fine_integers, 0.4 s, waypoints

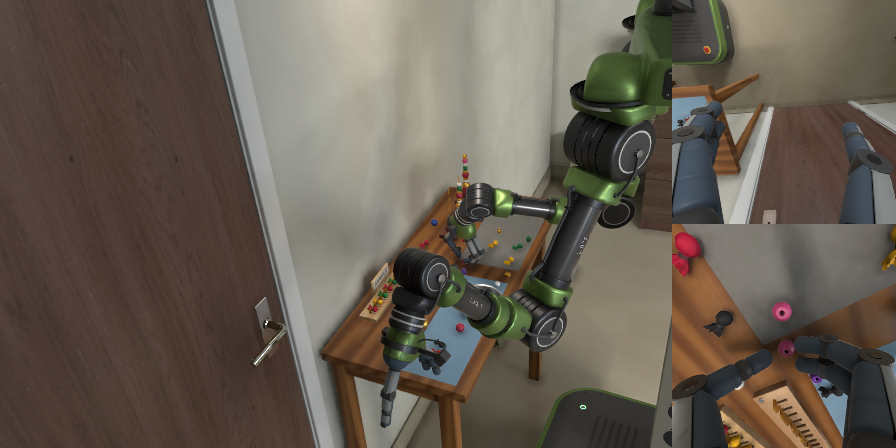R 499 -44 814, -1 0 -100, -94 33 1, 21, tips 0 -20 129, 12 18 131, -12 18 131. L 303 660 1036, 0 0 -100, 13 99 0, 126, tips 0 75 145, 12 -74 147, -12 -74 147. Base. Camera -116 1335 1880, 52 -68 -51, -83 -53 -15
49893,-4447,81423,18167,-25567,-122,2101,0,-2002,12932,1151,1808,13054,-1152,1810,13066,30305,66040,103616,1983,31322,-26,12610,0,7519,14543,1152,-7409,14653,-1152,-7409,14653,0,0,0

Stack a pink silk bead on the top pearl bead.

49901,-4467,79990,18178,-25580,-116,2114,0,-1935,12918,1152,1797,13062,-1151,1799,13074,30295,66046,103611,1984,31314,-12,12610,0,7519,14542,1151,-7410,14652,-1152,-7410,14652,-16,12,1
